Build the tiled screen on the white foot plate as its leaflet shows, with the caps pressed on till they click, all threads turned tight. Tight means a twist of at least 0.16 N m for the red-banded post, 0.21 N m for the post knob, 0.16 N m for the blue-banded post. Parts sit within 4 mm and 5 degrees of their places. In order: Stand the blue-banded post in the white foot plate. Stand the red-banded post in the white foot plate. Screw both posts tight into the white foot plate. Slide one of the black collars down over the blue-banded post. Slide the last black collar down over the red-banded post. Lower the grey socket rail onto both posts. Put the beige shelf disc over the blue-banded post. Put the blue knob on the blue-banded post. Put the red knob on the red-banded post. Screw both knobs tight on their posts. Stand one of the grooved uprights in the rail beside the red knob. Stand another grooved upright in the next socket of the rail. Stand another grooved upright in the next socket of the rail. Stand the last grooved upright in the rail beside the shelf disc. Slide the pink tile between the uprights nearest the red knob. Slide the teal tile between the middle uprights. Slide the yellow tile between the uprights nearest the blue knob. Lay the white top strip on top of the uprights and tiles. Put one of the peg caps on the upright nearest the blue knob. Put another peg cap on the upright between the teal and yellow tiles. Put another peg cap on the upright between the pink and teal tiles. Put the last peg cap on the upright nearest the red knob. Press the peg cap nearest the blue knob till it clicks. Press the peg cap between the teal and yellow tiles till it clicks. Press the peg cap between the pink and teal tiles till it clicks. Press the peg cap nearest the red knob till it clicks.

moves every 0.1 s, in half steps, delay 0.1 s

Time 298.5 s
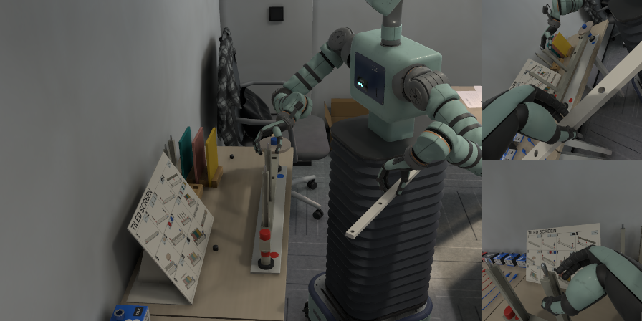C529 R513708640495552415400501506038t513514605i518565605m503565605e532712744 L592698560500600500580500440017t512473606i518444605m504443607e661690579

R463482557502502501500e483486551
R437492560e478476559
R422496562500502500500e481472566
R417496562500504500500e484470563
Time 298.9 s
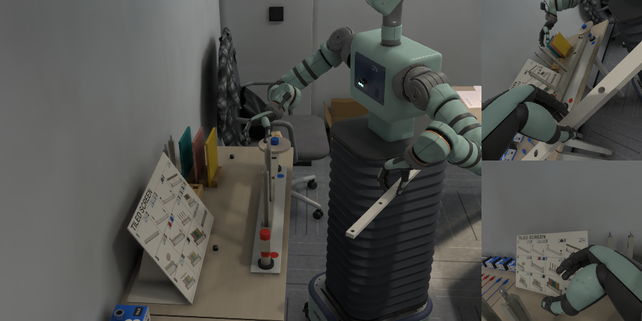C529 R503705652494553415400500507038t513514605i518565605m503565605e529709756 L592698561500600500580500440017t512473606i518444605m504443607e661690579

R419496563e487470560
R420496561499502502500e490470555
R420498561499504502500e492470551
R419496563500504500500
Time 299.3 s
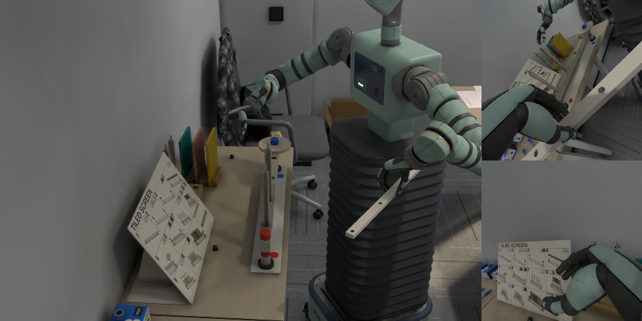C529 R484705666492553415400500509038t513514605i518565605m503565605e526702770 L592698561500600500580500440017t512473606i518444605m504443607e661690579

R419496563500504500500
R419496563
R419498563500504500500
R419498563e493462524
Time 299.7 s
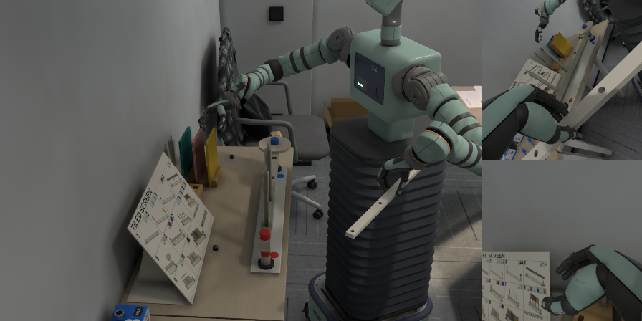C529 R465705679490553416401500512038t513514605i518565605m503565605e524695779 L592698561500600500580500440017t512473606i518444605m504443607e661690579

R420500561500504500500e493462519
R420502561
R423514560500504500500
R426528560
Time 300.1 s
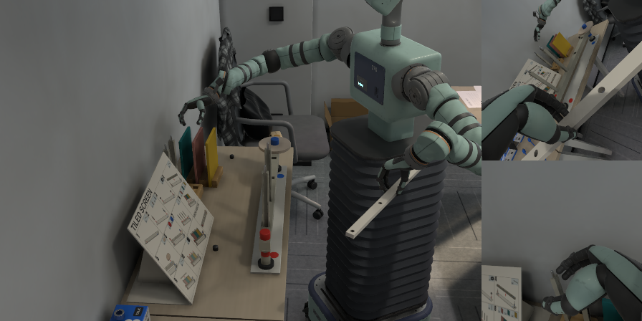C529 R447706692489553416401500514038t513514605i518565605m503565605e522687783 L592698561500600500580500440017t512473606i518444605m504443607e661690579

R435544552
R447562540500502500500
R463566529
R480552518501504503500
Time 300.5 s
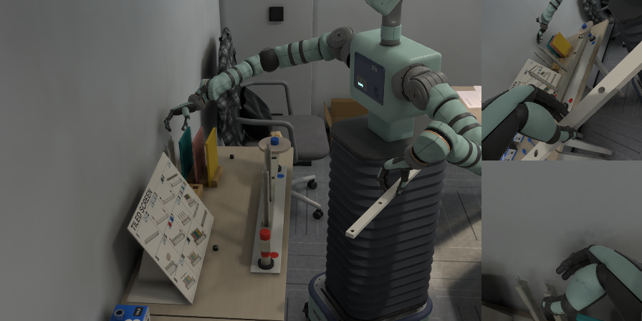C529 R433718702488553416401501515038t513514605i518565605m503565605e520684780 L592698561500600500580500440017t512473606i518444605m504443607e661690579

R492534509
R500514504
hold
hold
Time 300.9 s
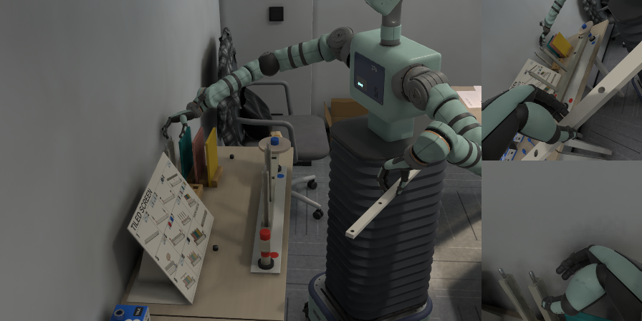C529 R431725704486553416401500516038t513514605i518565605m503565605e520687776 L592698561500600500580500440017t512473606i518444605m504443607e661690579

hold
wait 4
R500510481500498500500t500503500i500498500
R496524460500496500500t501508499i500495500m500498500
R496524457t500501500i500499500m500499500
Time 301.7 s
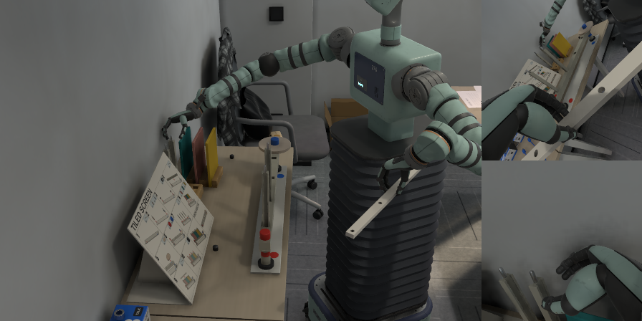C529 R431725703486553416401500516038t513514605i518565605m503565605e520688774 L592698561500600500580500440017t512473606i518444605m504443607e661690579

R497518467
R501508484
R501500498500500500500
Rt500499500
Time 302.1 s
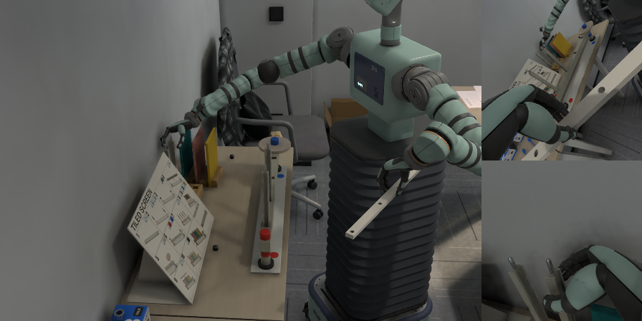C529 R430731694488553416401500515035t513516604i518563605m503564605e519691766 L592698560500600500580500440017t512473606i518444605m504443607e661690579

hold
Rt501506500i500495500m500496500
Rt500507501i501497501m499497501
Rt501512499i501493499m500493498
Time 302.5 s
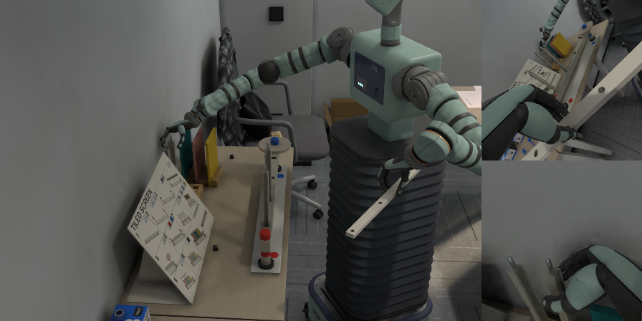C529 R430731694488553416401500514036t513515604i518563605m503564605e519691765 L592698561500600500580500440017t512473606i518444605m504443607e661690579

R503496502t501512498i501493499m500493498
Rt502512497i500493498m500493497
Rt502512497i500493498m500493497
Rt501512497i500493498
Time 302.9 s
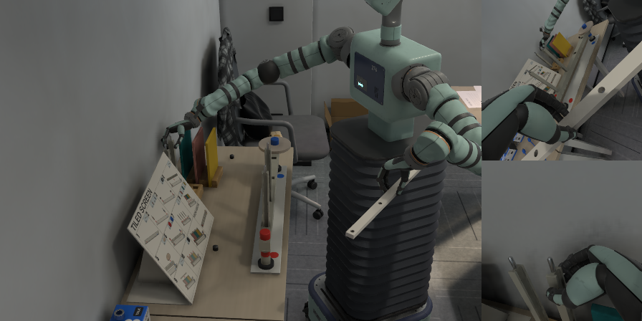C529 R430731694488553416401500514017t514527604i519556605m503556604e519691765 L592698560500600500580500440017t512473606i518444605m504443607e661690579

Rt500512497i500493498
Rt499512496m501494498
hold
hold
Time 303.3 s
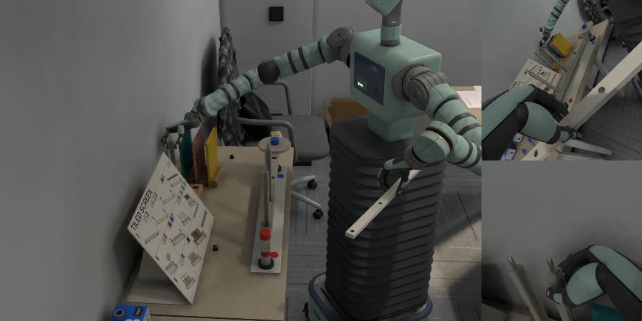C529 R430731694488553416401500514015t514527604i520555605m503555603e519691765 L592698561500600500580500440017t512473606i518444605m504443607e661690579

hold
hold
R502494504
hold
R502496504
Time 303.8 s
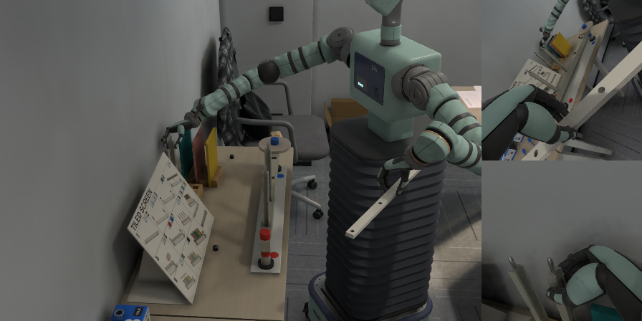C529 R430731694488553416401500514015t513527604i520555605m504555603e519691765 L592698561500600500580500440017t512473606i518444605m504443607e661690579

hold
hold
R503474502
R503448502e489460521
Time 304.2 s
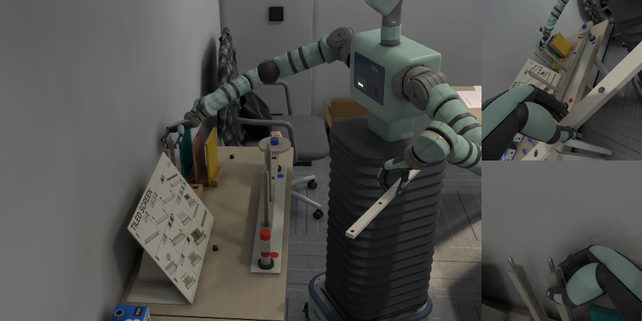C529 R430730695488553416401500514015t513527604i520555605m504555603e519691765 L592698561500600500580500440017t512473606i518444605m504443607e661690579

R514428499
R531420496500498500500
R559438487
R586460478498496499500
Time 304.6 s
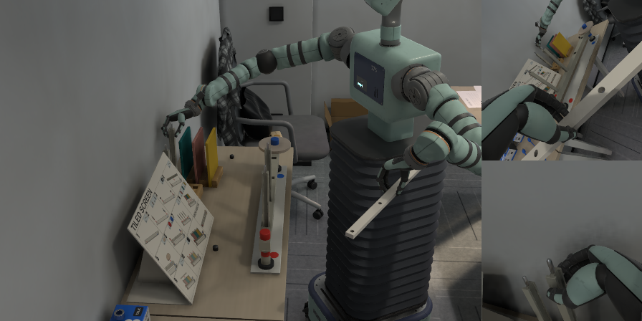C529 R432717694488553416401500514015t513527604i520555604m504555603e518682773 L592698560500600500580500440017t512473606i518444605m504443607e661690579

R597470475
R597472475
R597474475498496499500
R597476475
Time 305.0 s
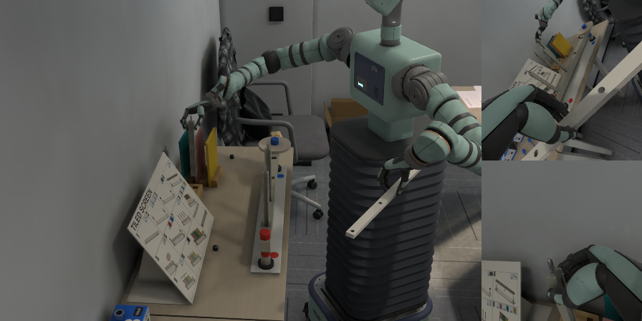C529 R452709688489553416401500513015t513527604i520555604m504555603e523688783 L592698561500600500580500440017t512473606i518444605m504443607e661690579

R597476475499496497500
R598476474499496497500e509510508
R598474474499496497500
R600476475499494497500
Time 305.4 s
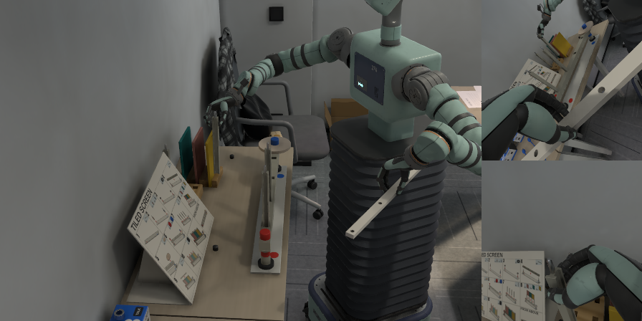C529 R473704683491553415401500511015t513527604i520555604m504555603e526692786 L592698561500600500580500440017t512473606i518444605m504443607e661690579

R599476476
R597476475499496497500
R598476474499496497500e495516471
R597478473499496497500e494520461
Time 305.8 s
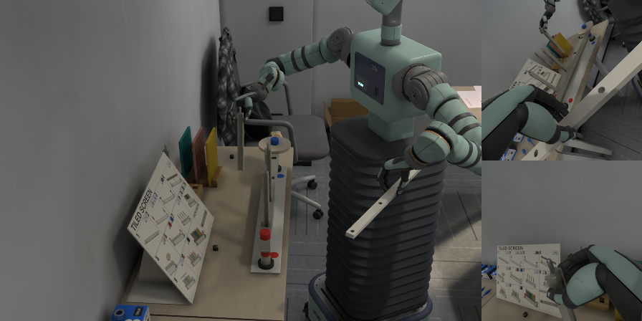C529 R495698677493552415400501509015t513527604i520555604m504555603e527696784 L592698561500600500580500440017t512473606i518444605m504443607e661690579

R589488477499496497500e508544453
R577500482e524566449
R548518490500496500500e534566467
R521532496
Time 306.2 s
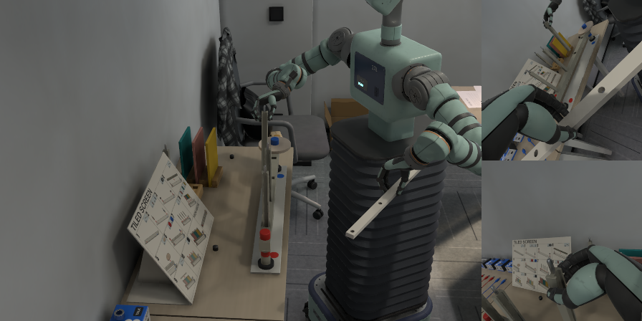C529 R514696672495552415400502507015t513527604i520555604m504555603e529705774 L592698560500600500580500440017t512473606i518444605m504443607e661690579

R506522501
hold
hold
hold
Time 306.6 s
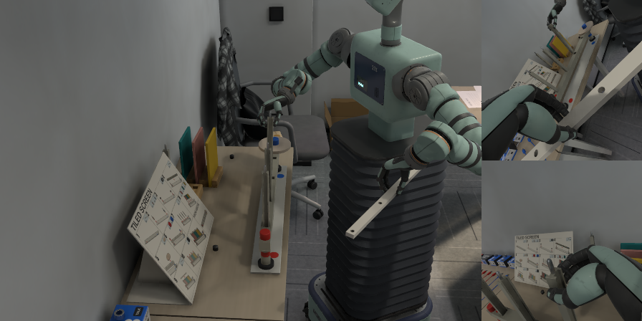C529 R517701671496552415400502506015t513527604i520555604m504555603e533711773 L592698561500600500580500440017t512473606i518444605m504443607e661690579

hold
hold
R501498503
hold
hold
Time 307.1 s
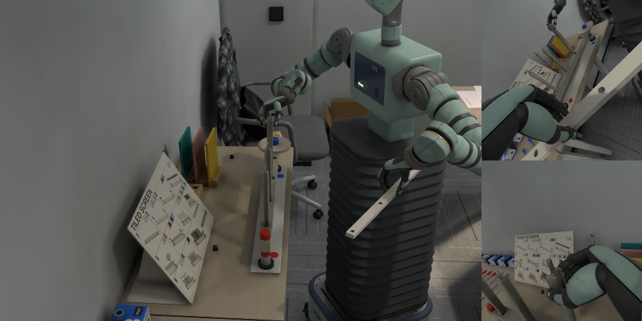C529 R516701671496552415400502506015t513527604i520555604m504555603e533711773 L592698560500600500580500440017t512473606i518444605m504443607e661690579

R501498503
hold
hold
R509502505
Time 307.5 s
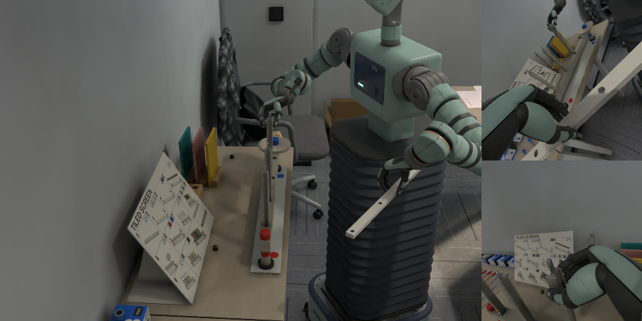C529 R516701671496552415400502506015t513527604i520555604m504555603e533711773 L592698560500600500580500440017t512473606i518444605m504443607e661690579

R514508508
R510512506
R502514504
R497518501501502498500
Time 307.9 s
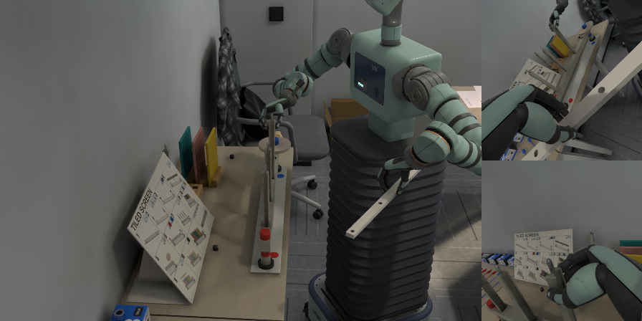C529 R518704671496552415400502506015t513527604i520555604m504555603e534713774 L592698561500600500580500440017t512473606i518444605m504443607e661690579

R494524501502504497500
R496526500500504496500
R497522501500502496500
R501510503
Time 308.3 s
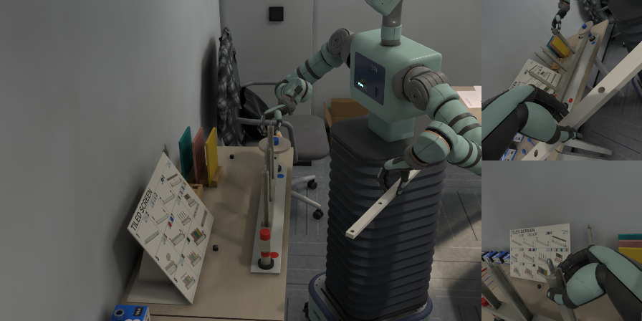C529 R517710671495553415400505508015t513527604i520555604m504555603e536715774 L592698560500600500580500440017t512473606i518444605m504443607e661690579

hold
R501498503
hold
Rt500509497i499495499m500495498
Rt500503499i500498499m500498499
Rt500499500i500501500m500501500
Rt500499500i500502500m500502500
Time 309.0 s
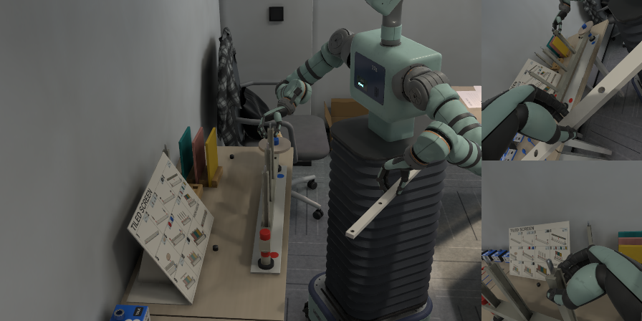C529 R517711671496553415400505508017t512526604i520555604m504555603e537716774 L592698560500600500580500440017t512473606i518444605m504443607e661690579

Rt500499500i500502500m500502500
Rt500498500i500503500m500502500
Rt500493500i500506501m500506501
Rt500490500i499508501m500508501
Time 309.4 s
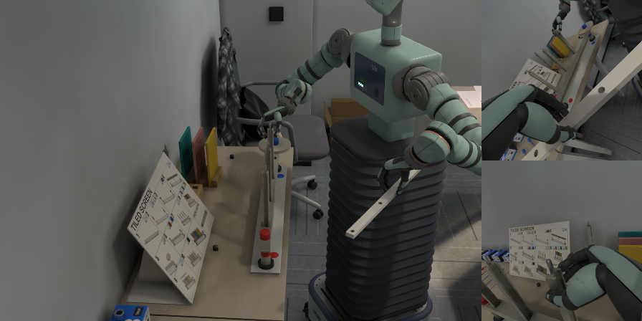C529 R517711671496553415400505508022t512524604i520558604m504558603e537716774 L592698561500600500580500440017t512473606i518444605m504443607e661690579

Rt500491500i499505500m500506501
Ri499503500m500502501
Ri499501500m500501501
hold
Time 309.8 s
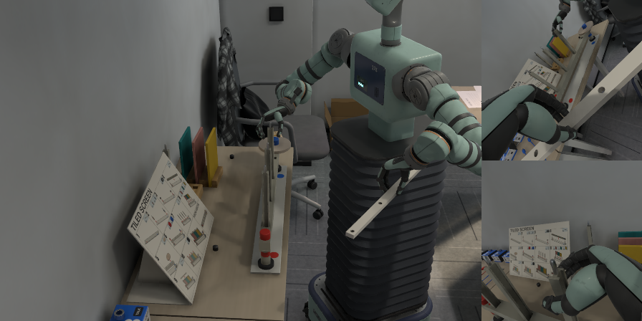C529 R517711671496553415400505508037t512515604i519564605m504565605e537716774 L592698560500600500580500440017t512473606i518444605m504443607e661690579

R501496506
R502486523e497488517
R502472539e494480532
R498458541e489474529
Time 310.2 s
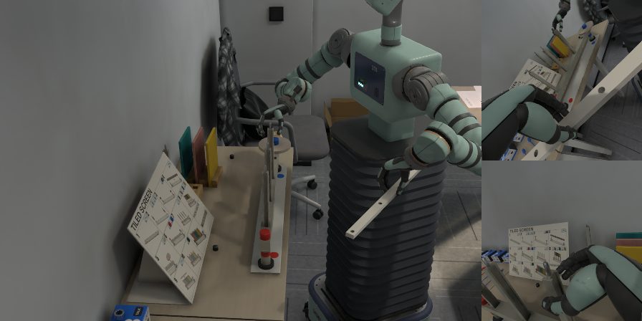C529 R517709674496553415400505508038t512514604i518565605m504565605e537715776 L592698560500600500580500440017t512473606i518444605m504443607e661690579

R492444535e480468521
R481426523e467456503
R472410511e457444490
R469402504e453436485
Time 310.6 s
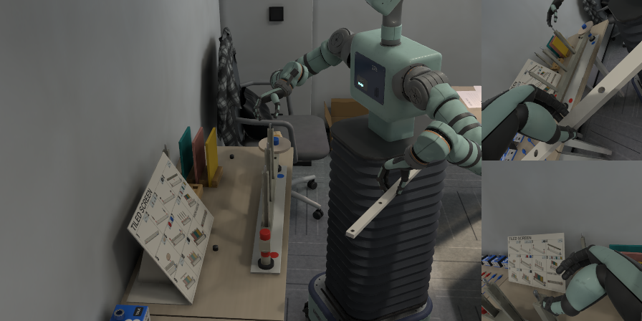C529 R514695680496553415400505508038t512514604i518565605m504565605e532707781 L592698561500600500580500440017t512473606i518444605m504443607e661690579

R469400504e456430484
R470402507
R471400508
R470400507
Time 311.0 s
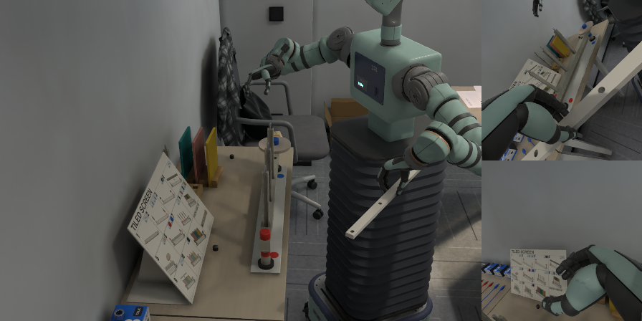C529 R506674680496553416400505508038t512514604i518565605m504565605e522692778 L592698560500600500580500440017t512473606i518444605m504443607e661690579

R470400507
R472400507
R478402505
R500404504
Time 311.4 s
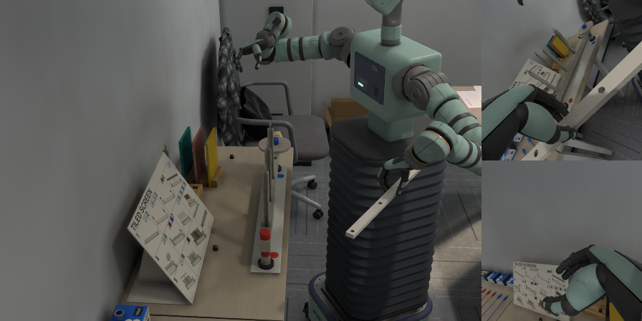C529 R500652681496553416400505508038t512514604i518565605m504565605e517675775 L592698561500600500580500440017t512473606i518444605m504443607e661690579

R528412501e491428480
R559440499e496436483
R580470495e499446490
R572490497
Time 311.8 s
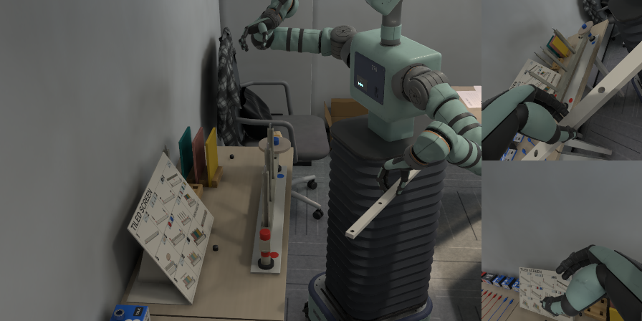C529 R508637680496553415400505508038t512514604i518565605m504565605e515659772 L592698560500600500580500440017t512473606i518444605m504443607e661690579

R550500498
R525502501
R507500504
hold
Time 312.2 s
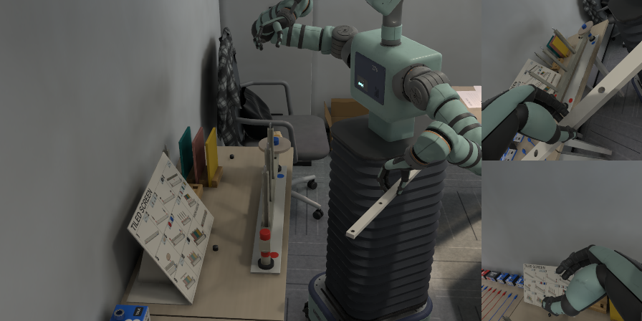C529 R517637679495553415400505509038t512514604i518565605m504565605e515652771 L592698560500600500580500440017t512473606i518444605m504443607e661690579

R502498504
hold
hold
hold
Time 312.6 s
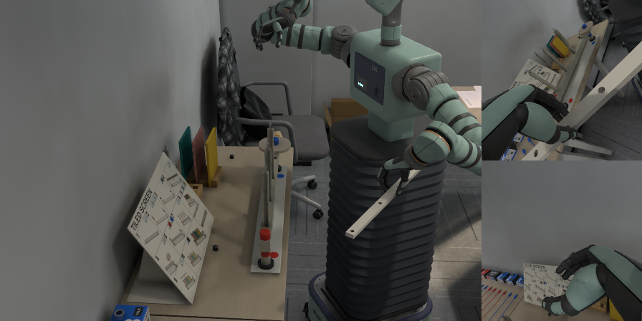C529 R517637679496553415400505508038t512514604i518565605m504565605e515652771 L592698560500600500580500440017t512473606i518444605m504443607e661690579

B501501500
B506508499
B514519497
B522529496
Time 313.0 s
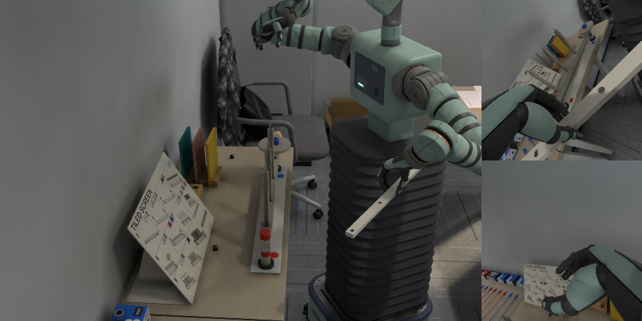C529 R517636679496553415400505508038t512514604i518565605m504565605e515652769 L592698560500600499580500440017t512473606i518444605m504443607e660690577

B524532496
B520527497
B512515498
hold
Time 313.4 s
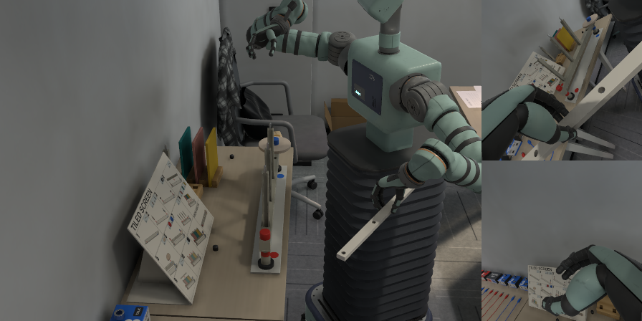C529 R510637659495554416401505510038t512514604i518565605m504565605e511652755 L584700540500600501579500439017t512473606i518444605m504443607e654690562

hold
hold
hold
hold
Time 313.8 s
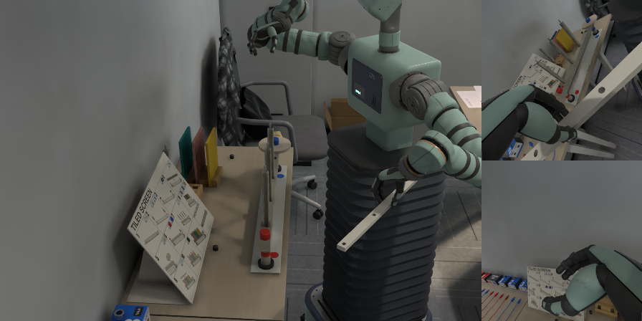C529 R512636666494552415401505510038t512514604i518565605m504565605e511652756 L585697546500600499579500439017t512473606i518444605m504443607e654690561

hold
hold
hold
hold
